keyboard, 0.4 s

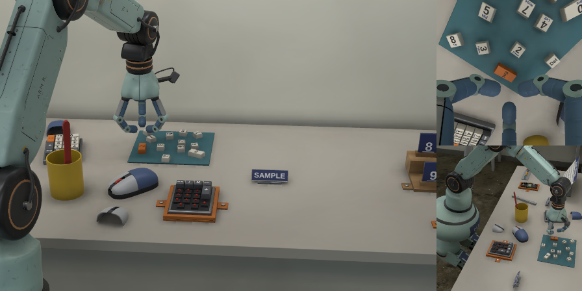R -177 732 1537, -1 100 -1, 6 -1 -100, 24, tips 0 -20 133, 17 10 132, -17 10 132. Base. Camera 1592, 0 45 89, 100 0 0

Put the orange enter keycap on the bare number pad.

> a2 f34 w11 e2
